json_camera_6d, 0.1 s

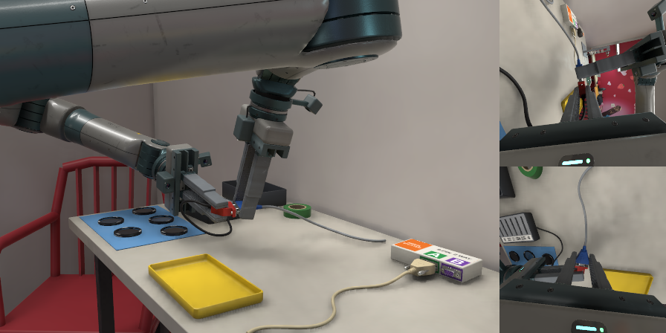R -10 70 868, -23 92 32, 32 38 -86, 31. L -54 74 857, 56 35 -76, 9 -93 -36, 15. Camera 1082, 0 -98 -17
{"right": {"position": [-0.010, 0.070, 0.868], "rotation": [0.918, 0.094, 0.384, 0.322, 0.385, -0.865], "gripper": 0.031}, "left": {"position": [-0.054, 0.074, 0.857], "rotation": [0.827, -0.128, 0.548, 0.093, -0.930, -0.356], "gripper": 0.015}}

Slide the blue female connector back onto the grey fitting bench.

{"right": {"position": [-0.018, 0.070, 0.867], "rotation": [0.912, 0.115, 0.394, 0.323, 0.389, -0.863], "gripper": 0.000}, "left": {"position": [-0.046, 0.073, 0.860], "rotation": [0.812, -0.129, 0.570, 0.100, -0.930, -0.353], "gripper": 0.001}}
